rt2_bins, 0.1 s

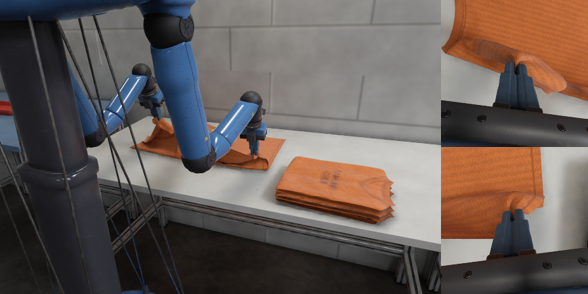R 510 -296 87, 26 1 -96, 6 -100 1, 4. L 545 161 176, 37 3 -93, 8 -100 0, 5. Base. Camera -589 -615 599, 85 36 -40, 38 -93 -3

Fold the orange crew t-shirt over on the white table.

0 124 128 128 128 129 128 239 120 128 131 128 128 129 255 128 128 128
